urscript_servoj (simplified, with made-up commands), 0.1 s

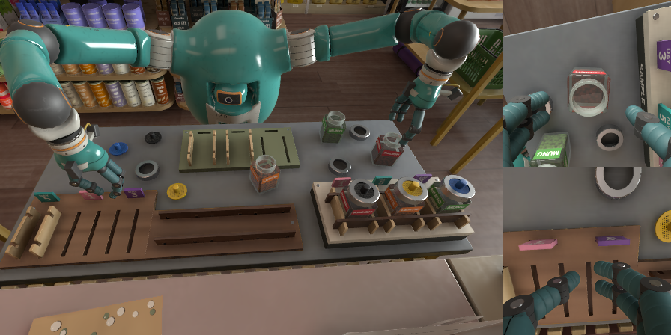R joints 129 77 -95 83 113 -92 -57, 547 -311 90, 0 3 -100, 2 100 3, 15, tips 0 -16 146, 12 15 146, -12 16 147. L joints 128 104 -86 99 -70 104 9, 426 438 129, 1 -1 -100, 97 -26 1, 82, tips 0 50 145, 12 -49 147, -12 -49 147. Torso joints 418. Base. Camera 916 -33 595, -63 9 -77, 10 99 4
right: servoj([2.2502, 1.3471, -1.6569, 1.4564, 1.9712, -1.6090, -0.9961])
right: rq_move(225)
right: set_thumb([0.000, -0.016, 0.146])
right: set_index([0.012, 0.015, 0.146])
right: set_middle([-0.012, 0.016, 0.147])
left: servoj([2.2294, 1.8234, -1.4943, 1.7350, -1.2171, 1.8130, 0.1605])
left: rq_move(89)
left: set_thumb([0.000, 0.050, 0.145])
left: set_index([0.012, -0.049, 0.147])
left: set_middle([-0.012, -0.049, 0.147])
set_torso([0.418])
set_base([0.000, 0.000, 0.0000])

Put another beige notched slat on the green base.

right: servoj([2.2083, 1.3389, -1.6508, 1.2940, 1.9316, -1.6373, -1.1509])
right: rq_move(224)
left: servoj([2.2276, 1.8221, -1.4957, 1.7350, -1.2175, 1.8113, 0.1602])
left: rq_move(88)
left: set_thumb([0.000, 0.050, 0.146])
set_base([0.000, 0.000, 0.0002])
